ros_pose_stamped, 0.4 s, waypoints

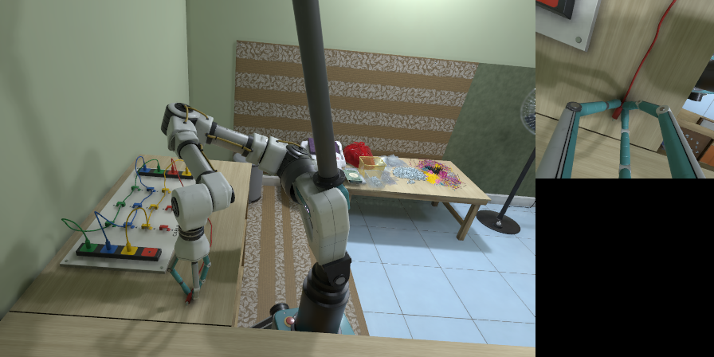R 456 90 14, 0 1 -100, -92 40 0, 3, tips 0 -15 198, 2 0 198, -6 4 199. Base. Camera 466 719 732, -25 -83 -49, -97 24 8
pose: {position: {x: 0.4564, y: 0.0898, z: 0.0136}, orientation: {x: -0.550, y: 0.835, z: 0.002, w: 0.003}}
gripper: {position: 0.0030}
thumb: {thumb_x: 0.0000, thumb_y: -0.0149, thumb_z: 0.1983}
index: {index_x: 0.0020, index_y: 0.0001, index_z: 0.1984}
middle: {middle_x: -0.0056, middle_y: 0.0038, middle_z: 0.1991}
base: {forward: 0.0000, left: 0.0000, turn_left: 0.000}

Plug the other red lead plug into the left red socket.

pose: {position: {x: 0.4460, y: 0.0800, z: 0.1750}, orientation: {x: -0.663, y: 0.738, z: -0.012, w: 0.127}}
gripper: {position: 0.0043}
thumb: {thumb_x: 0.0000, thumb_y: -0.0061, thumb_z: 0.1954}
index: {index_x: -0.0104, index_y: -0.0059, index_z: 0.1926}
middle: {middle_x: 0.0076, middle_y: -0.0049, middle_z: 0.1930}
